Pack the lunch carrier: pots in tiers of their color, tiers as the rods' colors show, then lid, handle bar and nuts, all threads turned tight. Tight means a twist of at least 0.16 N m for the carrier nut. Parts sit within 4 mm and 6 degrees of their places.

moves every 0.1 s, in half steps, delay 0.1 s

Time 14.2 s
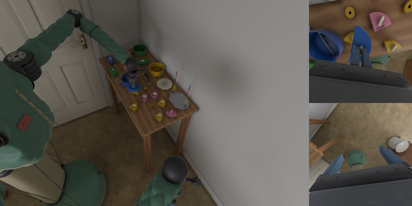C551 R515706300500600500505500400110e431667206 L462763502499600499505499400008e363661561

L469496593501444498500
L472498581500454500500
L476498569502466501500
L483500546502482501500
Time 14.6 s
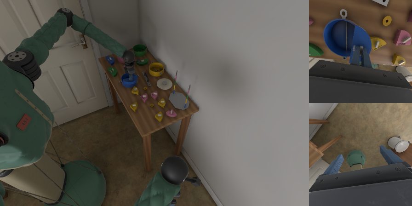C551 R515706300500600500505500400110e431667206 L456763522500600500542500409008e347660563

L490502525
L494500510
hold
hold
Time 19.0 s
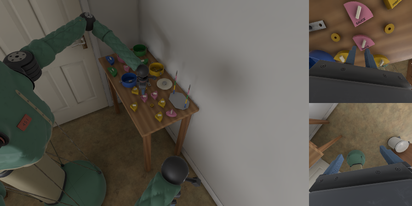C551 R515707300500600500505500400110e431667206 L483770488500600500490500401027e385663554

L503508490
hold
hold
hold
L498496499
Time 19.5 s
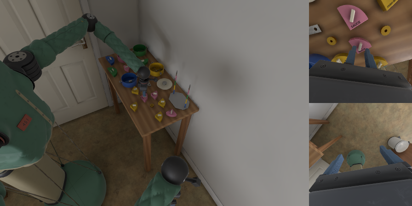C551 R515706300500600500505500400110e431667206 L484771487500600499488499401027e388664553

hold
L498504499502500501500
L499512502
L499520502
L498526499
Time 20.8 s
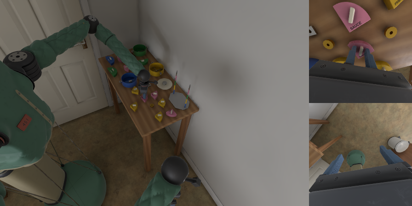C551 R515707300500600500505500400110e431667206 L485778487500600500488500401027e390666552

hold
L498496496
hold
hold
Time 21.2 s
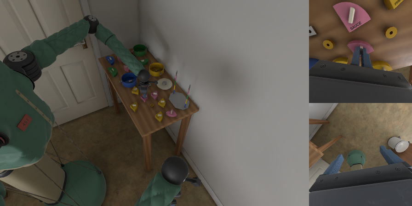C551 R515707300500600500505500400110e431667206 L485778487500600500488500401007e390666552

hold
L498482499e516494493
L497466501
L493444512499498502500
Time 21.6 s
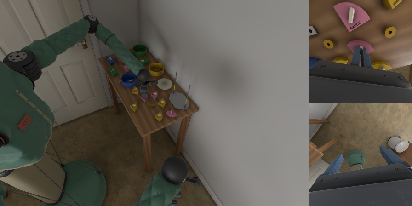C551 R515706300500600500505500400110e431667206 L485776487500600500488500401007e390666552

L486432529499494502500
L474438561500484500500
L464456590500474500500
L459478606500466500500e434488522
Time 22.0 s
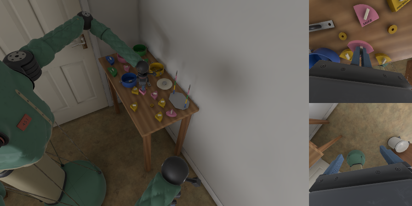C551 R515707300500600500505500400110e431667206 L481764497500600500496500400007e381662556

L459490610502464501500
L459496610502466501500
L457498609500466500500
L458496608500464500500
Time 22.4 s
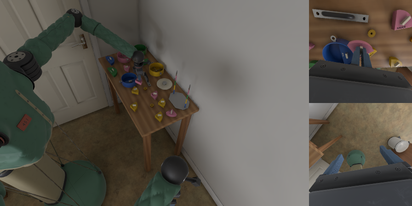C551 R515706300500600500505500400110e431667206 L472763522500600500523500403007e363660561

L457494609502464501500
L457496607503466499500
L456496611501466498500
L458496608500466500500
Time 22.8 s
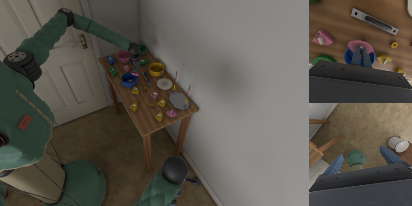C551 R515706300500600500505500400110e431667206 L463763546500600500548500412007e348660563

L458496608502466501500
L459496606502466501500
L459494606501466498500
L458496608501464498500
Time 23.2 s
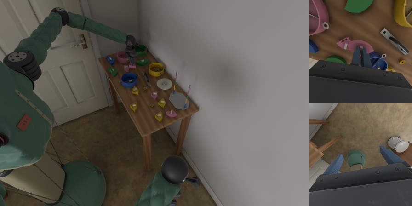C551 R515706300500600500505500400110e431668206 L454763571499600500569500428007e338660564

L457496607500466500500
L457494609502466501500
L457496609502466501500
L459496606502466501500
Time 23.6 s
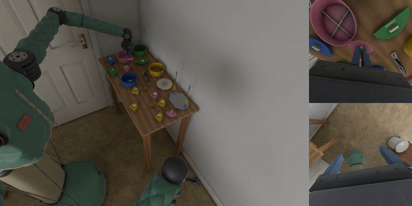C551 R515706300500600500505500400110e431668206 L446763595500600500586500449007e332659564

L459496606503466499500
L465496588501476498500
L471496571500486500500
L479498548502492501500
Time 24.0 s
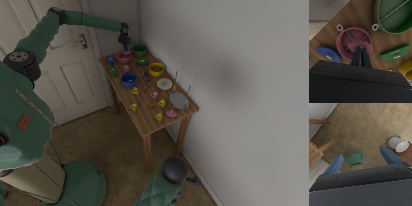C551 R515706300500600500505500400110e431668206 L438763617500600499595500468007e332659564

L487500527
L494498510
hold
hold
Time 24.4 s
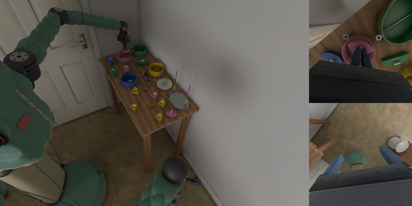C551 R515707300500600500505500400110e431668206 L436764623499600500596501471007e334660564

hold
L499500495501500498500
L500508493
L499516495501500498500
L499520497
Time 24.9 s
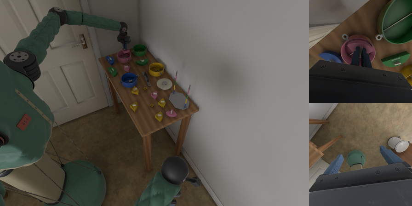C551 R515706300500600500505500400110e431668206 L436766622500600501596500471007e334660564

L498526499
L497530498
L497530498
L498528499
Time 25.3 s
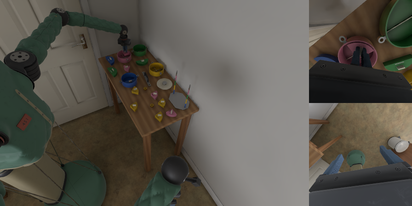C551 R515707300500600500505500400110e431668206 L436773623500600501596500471007e337661564

L499520497
L499508497
L497502498
hold
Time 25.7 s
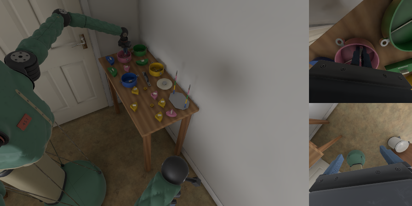C551 R515707300500600500505500400110e431668206 L436777623500600501596500471007e339662564

hold
hold
L499496497500500500519
hold
hold
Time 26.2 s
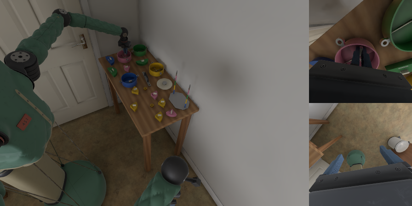C551 R515706300500600500505500400110e431668206 L436777623500600501596500471009e339662564

hold
L497494498
hold
L497488498
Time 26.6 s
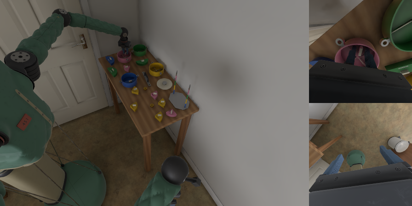C551 R515707300500600500505500400110e431668206 L436777623500600501596500471026e339662564

L498478496
L500466488500502500500
L501454475500506500500
L504460449498516499500
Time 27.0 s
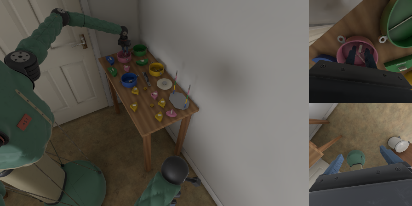C551 R515707300500600500505500400110e431668206 L436773621500600501595500469026e337661564

L509476417498530499500
L511490398500540500500
L513496390500546500500
L511496389500546500500
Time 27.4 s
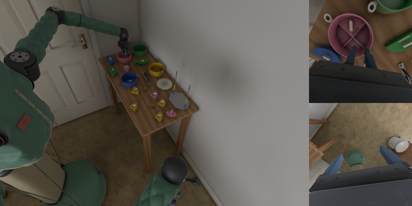C551 R515706300500600500505500400110e431668206 L438769603501600500585500447026e330659564

L511498389500544500500
L511500398500540500500
L508502419500532500500
L505506440499522502500
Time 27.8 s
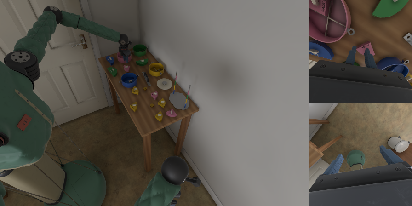C551 R515707300500600500505500400110e431668206 L441769580501600501564500423026e327658563

L502510464497512501500
L501508482
L500502493
hold
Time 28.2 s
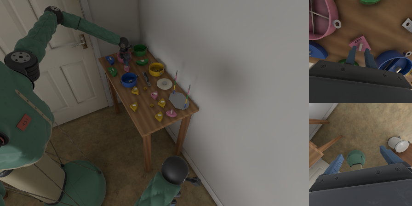C551 R515707300500600500505500400110e432668206 L442771574500600500557500418026e328658564

hold
L497500498
L497510498
L498520499
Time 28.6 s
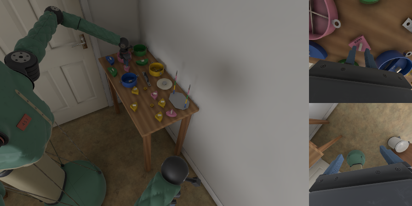C551 R515706300500600500505500400110e431668206 L441772574500600500557500418026e329658564

L499526497
L499522497
L498512499
hold
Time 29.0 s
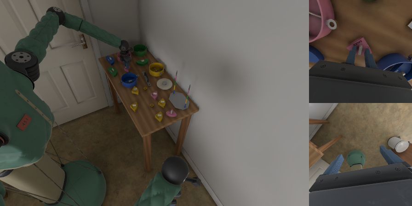C551 R515707300500600500505500400110e431668206 L442778573500600500557500418026e331659564

L497496498
L497496498502500501474
hold
hold
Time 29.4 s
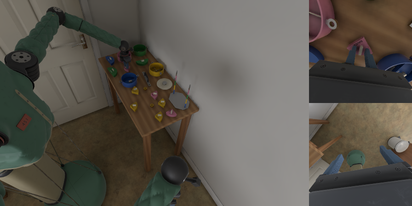C551 R515706300500600500505500400110e431668206 L441778573500600500557500418025e331659564

hold
hold
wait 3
L499482497
L498466499499502497500
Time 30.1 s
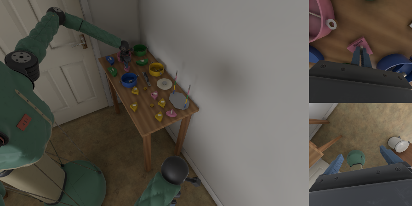C551 R515707300500600500505500400110e431668206 L442778574500600500557500418007e332659564

L492446509499508497500
Re508504509 L485434522500518500500e478500499
L476442546500534500500
L467454573500550500500
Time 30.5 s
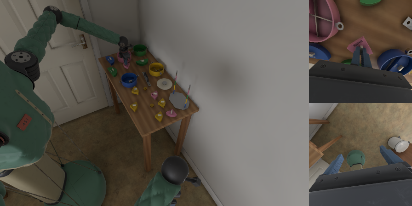C551 R515706300500600500505500400110e431668206 L440769576501600500552500415007e326658563

L459474587500558500500
L457490591502560501500
L457494595502560501500
L460496590503558499500
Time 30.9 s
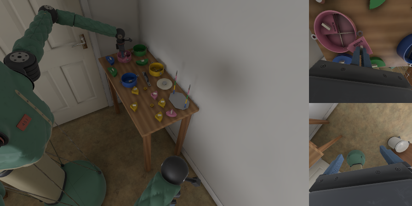C551 R515706300500600500505500400110e432668206 L432763594500600499513499401007e320656563

L462496577503550499500
L467496564501540498500
L478498543500524500500
L485500526502510501500
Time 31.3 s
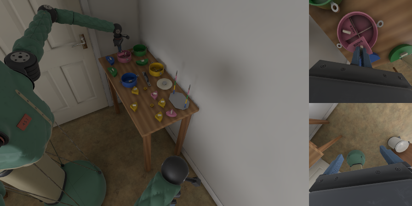C551 R515706300500600500505500400110e431668206 L425763612501600499475500403007e319656563

L493498512
hold
hold
hold
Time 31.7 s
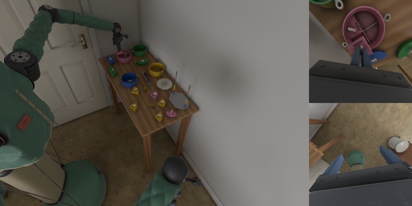C551 R515707300500600500505500400110e431668206 L423764616500600500471500404007e319656563

L499502497500502500500
L500510496
L500516496
L498522496
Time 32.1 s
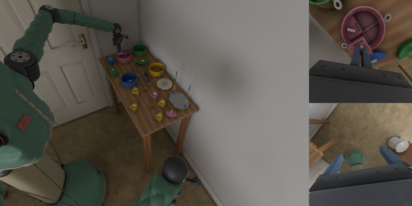C551 R515706300500600500505500400110e431668206 L423766616500600500470500405007e320656563

L497526498
L497530501
L497530498
L498526496
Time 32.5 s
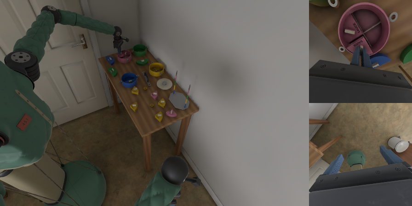C551 R515707300500600500505500400110e431668206 L423773616500600500470500405007e323657563

L499518497
L498510499
L497504498
L497498498
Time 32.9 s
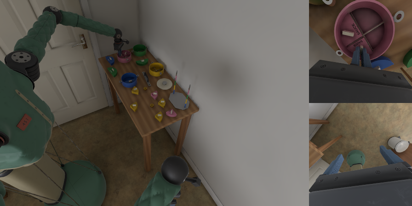C551 R515707300500600500505500400110e431668206 L423777616500600500470500405007e326658563

hold
hold
L498498499500500500519
hold
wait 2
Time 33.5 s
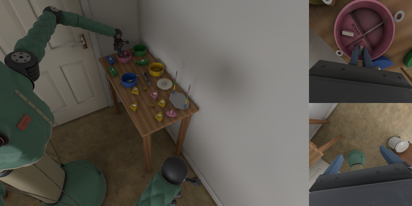C551 R515707300500600500505500400110e431668206 L423777616500600500470500405024e326658563

L498492496
L498480496
L496468495
Re508504509 L493458480500506500500e483502497
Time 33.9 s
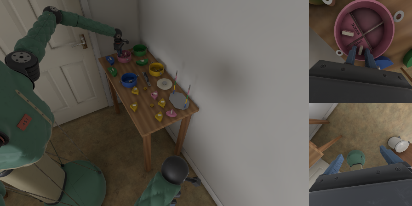C551 R515707300500600500505500400110e431668206 L423776616500600500470500405026e325658563

L491456456500512500500
L485466422500524500500
L478486395500536500500
L478496383500542500500
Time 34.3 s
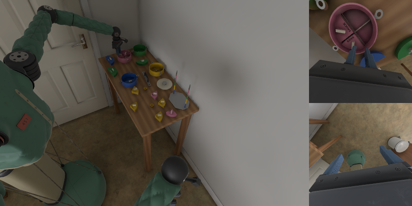C551 R515707300500600500505500400110e431668206 L421769607500600500461500408026e316656562

L477496380500544500500
L478498383498544499500e475494495
L476500386498542499500e480498495
L480500403500536500500e488502497
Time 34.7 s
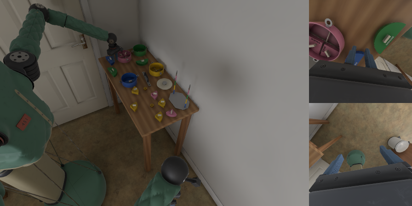C551 R515707300500600500505500400110e432668206 L416769581500600500433501426026e306653560

L483504421499528502500
L489508447497516501500
L492512470498506499500
L496506486
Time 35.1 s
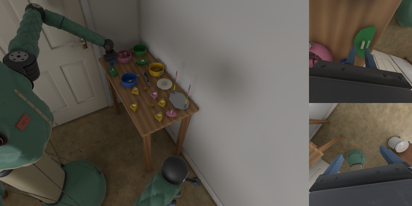C551 R515707300500600500505500400110e432668206 L413770564500600500419500442026e303652560

L498498496500500500500
L498496499
hold
hold
L499502497
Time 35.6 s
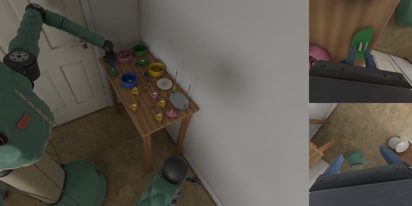C551 R515706300500600500505500400110e432668206 L413772563500600500419500442026e303652560

L498512499
L498520499
L498526499
L498522499
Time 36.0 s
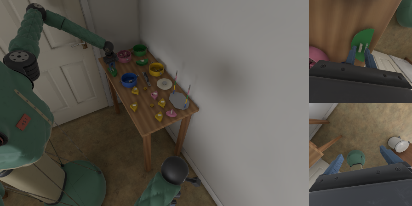C551 R515707300500600500505500400110e432668206 L413775563500600500419500442026e304653560

L498512499
hold
hold
L498496496500498500474
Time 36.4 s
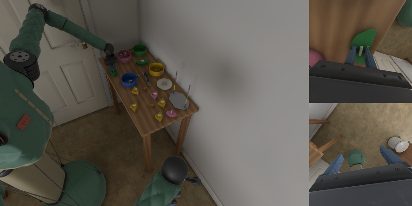C551 R515707300500600500505500400110e432668206 L413778563500600500419500442026e307653561

hold
hold
hold
hold
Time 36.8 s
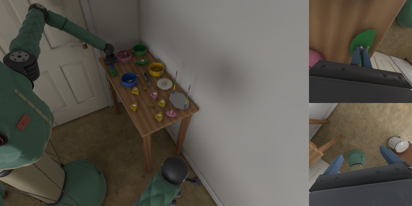C551 R515706300500600500505500400110e432668206 L413778563500600500419500441008e307653561

hold
L498484499
L500470500502500501500
L503448506502498501500
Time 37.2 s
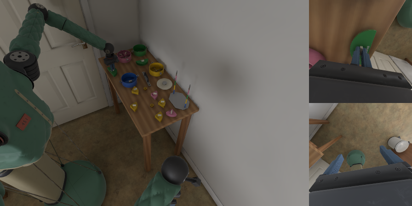C551 R515707300500600500505500400110e432668206 L413777563500600500419500441008e306653560

L510432519500492500500e492504498
L527438546500476500500e508510502
L545454570500460500500e541514510
L557474586500450500500e561516514
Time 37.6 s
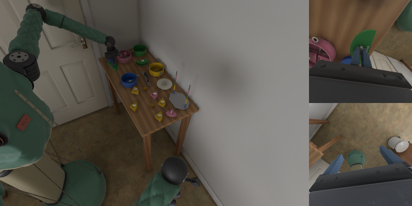C551 R515706300500600500505500400110e432668206 L417765571500600500427500431008e303653560

L560488592500448500500
L558496591503450499500
L556496590503450499500
L555494592501448498500
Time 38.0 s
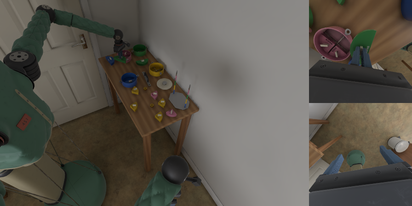C551 R516707300500600500505500400110e432668206 L431763591499600500459499409008e316656562

L555492592503448499500
L555494592503448499500
L558496591502450501500
L558496591502450501500
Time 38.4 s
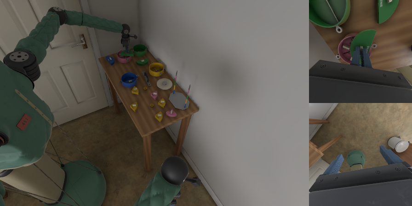C551 R515706300500600500505500400110e431668206 L444763612500600499497499400008e333659564

L558496591503448499500
L555496592503450499500
L553496588503452499500e647534474
L545496574503462499500
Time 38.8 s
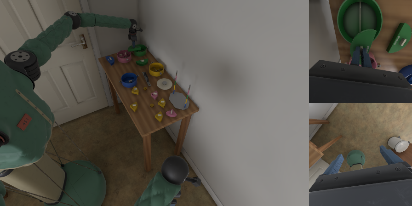C551 R515707300500600500505500400110e431668206 L457763632499600499535499406008e357665562

L538492559503474499500
L522500538502486501500
L511500520
hold
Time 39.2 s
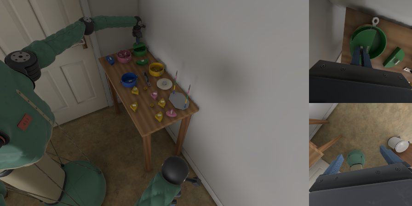C551 R515707300500600500505500400110e431668206 L465764644500600499551499414008e380671556

L497496498
hold
hold
L495500493501500498500
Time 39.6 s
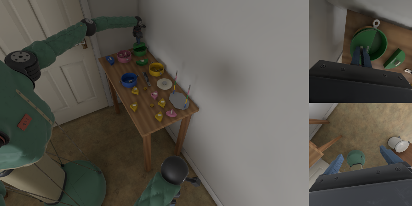C551 R515706300500600500505500400110e431668205 L465764645500600500550500414008e383673554

L494510490
L492522493503498499500
L496532495
L498536496501500498500
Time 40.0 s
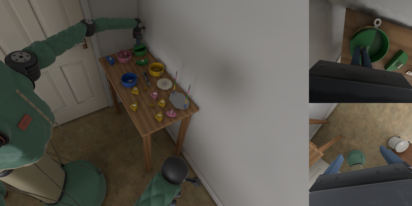C551 R515706300500600500505500400110e431668206 L465769645500600501551501414008e382674555

L497536494
L497526494
L494514494
L494502494
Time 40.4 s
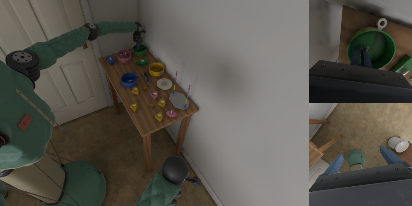C551 R515707300500600500505500400110e431668206 L465777645501600501551500414008e386680552

hold
hold
hold
L497496494500500500519
